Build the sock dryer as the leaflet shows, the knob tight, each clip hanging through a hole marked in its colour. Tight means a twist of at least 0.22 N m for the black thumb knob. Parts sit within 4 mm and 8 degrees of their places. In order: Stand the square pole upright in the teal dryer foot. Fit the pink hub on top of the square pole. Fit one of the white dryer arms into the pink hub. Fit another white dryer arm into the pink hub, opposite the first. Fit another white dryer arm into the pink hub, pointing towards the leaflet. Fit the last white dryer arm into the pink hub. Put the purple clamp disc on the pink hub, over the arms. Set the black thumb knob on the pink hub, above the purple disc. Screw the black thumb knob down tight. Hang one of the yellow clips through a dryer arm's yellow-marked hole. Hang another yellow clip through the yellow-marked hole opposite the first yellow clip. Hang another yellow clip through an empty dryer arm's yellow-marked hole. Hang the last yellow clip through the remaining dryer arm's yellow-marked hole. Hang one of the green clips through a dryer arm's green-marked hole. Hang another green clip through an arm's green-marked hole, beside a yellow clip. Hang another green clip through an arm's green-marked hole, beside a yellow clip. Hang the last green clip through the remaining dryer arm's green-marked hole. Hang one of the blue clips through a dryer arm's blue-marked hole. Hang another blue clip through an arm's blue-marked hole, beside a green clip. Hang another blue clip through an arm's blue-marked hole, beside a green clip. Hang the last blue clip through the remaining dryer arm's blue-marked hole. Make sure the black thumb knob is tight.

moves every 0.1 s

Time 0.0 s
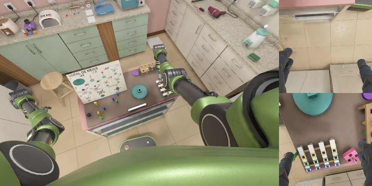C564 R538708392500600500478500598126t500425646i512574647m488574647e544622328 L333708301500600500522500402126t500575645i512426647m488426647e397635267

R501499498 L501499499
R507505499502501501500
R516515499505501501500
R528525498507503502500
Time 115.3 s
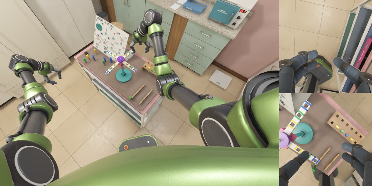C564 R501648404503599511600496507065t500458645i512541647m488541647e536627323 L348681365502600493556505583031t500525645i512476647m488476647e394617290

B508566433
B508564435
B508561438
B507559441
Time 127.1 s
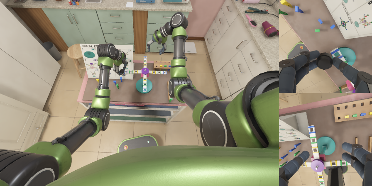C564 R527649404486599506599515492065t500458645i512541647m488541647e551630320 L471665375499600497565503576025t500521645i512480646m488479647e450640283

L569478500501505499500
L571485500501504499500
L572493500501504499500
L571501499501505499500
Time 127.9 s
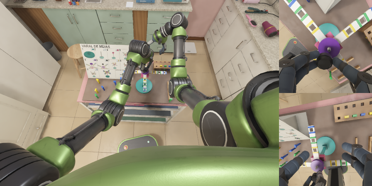C564 R526649404486599506599515492065t500458645i512541647m488541647e551630320 L511662375499600499572501569025t500521645i512480646m488479647e467633288

hold
hold
L499499499501500500500
hold
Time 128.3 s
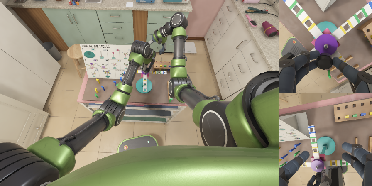C564 R526649404486599506599515492065t500458645i512541647m488541647e551630320 L514663375500600499572501569025t500521645i512480646m488479647e468633288

hold
hold
L498500499
L497500501
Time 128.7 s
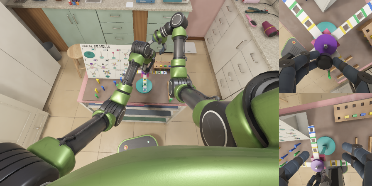C564 R526649404486599506599515492065t500458645i512541647m488541647e551630320 L514663376499600500572500569025t500521645i512480646m488479647e467633288

L495501503
L495501504
L494501504
L494500504
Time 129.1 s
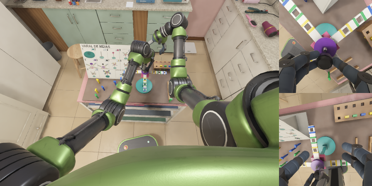C564 R526649404486599506599515492065t500458645i512541647m488541647e551630320 L512663377499600500572501569025t500521645i512480646m488479647e467632288

L494500504
L494500504
L495501504500501500500
L495502504
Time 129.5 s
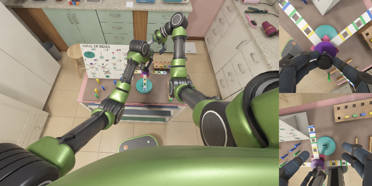C564 R526649404486599506599515492065t500458645i512541647m488541647e551630320 L511664379499600500573501569025t500521645i512480646m488479647e467632289

L495503503
L496504502
L498505500
L499506499
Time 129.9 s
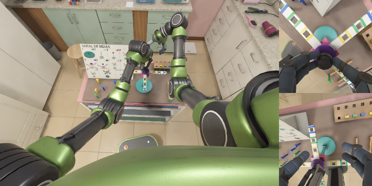C564 R526649404486599506599515492065t500458645i512541647m488541647e551630320 L510665380499600500573501568025t500521645i512480646m488479647e466631290

L499506498500501500500
L499506499
L499505499
L499503499500501499500
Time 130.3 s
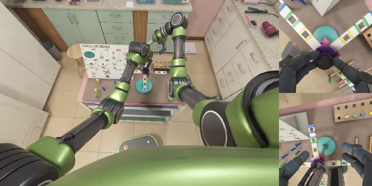C564 R526649404486599506599515492065t500458645i512541647m488541647e551630320 L510667380499600500574501568025t500521645i512480646m488479646e466632290

hold
Lt500490497m500509497
Li500508498m500510497
hold
L499501499500503500500
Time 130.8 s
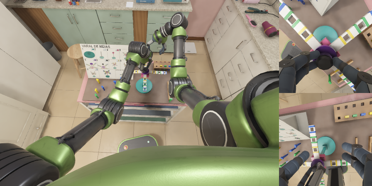C564 R526649404486599506599515492065t500458645i512541647m488541647e551630320 L510667380500600500574500567024t500521645i512480646m488479646e466632290

L499501498500517500500
L500501498500533500500
L500501498500546500500t500491498i500506499m500508498
L500501499500550500500t500493499i500505499m500506499
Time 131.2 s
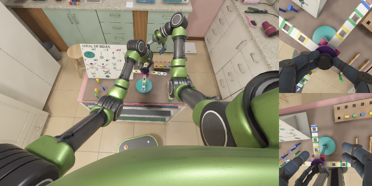C564 R526649404486599506599515492065t500458645i512541647m488541647e551630320 L510667380499600500592501539025t500521645i512480646m488479646e465630293

L500501499500539499500t500498500i500502500m500502500
L500501499500521499500t500501500i500499500m500499500
L500501498500494499500t500502500i500498500m500498500
L499501497500472500500t500503500i500497500m500497500
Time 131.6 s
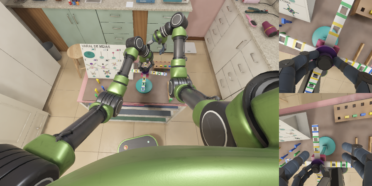C564 R526649404486599506599515492065t500458645i512541647m488541647e551630319 L510668380500600500598500521028t500524646i512479647m488477647e465626296

L498500497500457500500
L498498498500451500500i500497500
L498499498501449500500
L499499499501452500500t500495500i500505500m500504500
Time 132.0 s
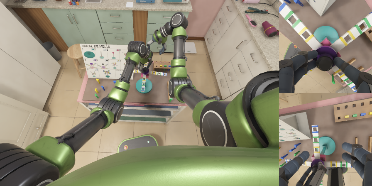C564 R526649404486599506599515492065t500458645i512541647m488541647e551631320 L510668380499600499579501562032t500525646i512476647m488475647e466631291

L500499498501465500500m500505500
L499499498t500495500m500505500
L499499498501494500500t500498499i500501499m500501499
L498499498500504500500t500495498i500503499m500503499
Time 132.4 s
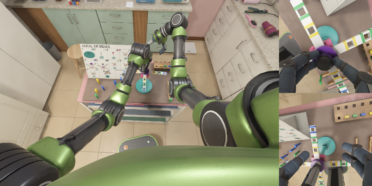C564 R526649404486599506599515492065t500458645i512541647m488541647e551630320 L510668380500600500557500582027t500523646i512479647m488478647e467633288

L499499498500524500500t500492497i500505498m500505498
L500499498500546500500t500491497i500507498m500507498
L501499499500563500500
L501498499500568499500t500494498i500505498m500505498
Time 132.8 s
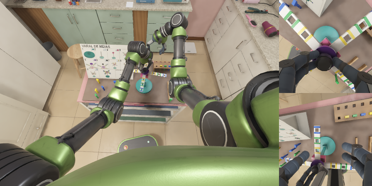C564 R526649404486599506599515492065t500458645i512541647m488541647e551630320 L510668379498600499588502547025t500521645i512479647m488478646e465631291

L501498499500552498500t500498500i500502500m500502500
L500498499500528498500t500501500i500499500m500499500
L499498499500497499500t500502500i500498500m500497500
L498499499500473500500t500503500i500496500m500496500
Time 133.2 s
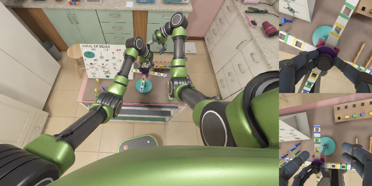C564 R526649404486599506599515492065t500458645i512541647m488541647e551630319 L510668379500600499598501521029t500523645i512478647m488476647e465627295

L498499498500458500500i500497500
L498499498501451500500t500502500m500499500
L499499498501449500500t500502500
L499499499501451500500t500496500i500505500m500504500
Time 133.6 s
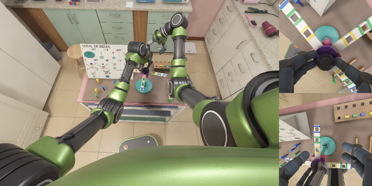C564 R526649404486599506599515492065t500458645i512541647m488541647e551631320 L510668380499600499574501567034t500526645i512475647m488474647e465631290

L500499499501464500500m500505500
L499499499501480500500t500495500i500506500m500505500
L499499499501494500500t500499500i500501500m500505500
L499499499500504500500t500499500i500502500m500501500
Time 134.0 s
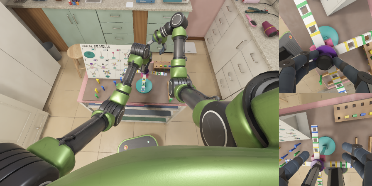C564 R526649404486599506599515492065t500458645i512541647m488541647e551630320 L509668380500600500557500582027t500523646i512479647m488478647e466633288

L499499499500524500500t500495498i500504498m500502499
L500499498500546500500t500491497i500507498m500504498
L500499499500563500500t500493498i500506498
L501499499500568499500t500495499i500504499m500502499
